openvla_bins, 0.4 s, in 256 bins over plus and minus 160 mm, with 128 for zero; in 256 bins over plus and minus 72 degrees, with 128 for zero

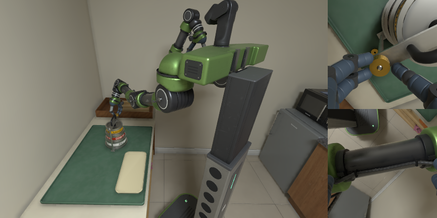R 203 -316 979, -3 88 48, -71 -35 61, 126, tips 0 -75 146, 12 74 147, -12 74 147. L -380 37 1275, -3 88 48, -55 39 -74, 24, tips 0 20 146, 12 -20 146, -12 -21 147. Base. Camera 1697, 3 -88 -48

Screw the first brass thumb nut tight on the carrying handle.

128 128 128 128 128 128 255 128 128 128 128 128 128 128 128 128 128 128 129 126 157 144 10 128 126 127 128 130 127 128 129 128 128 128 128
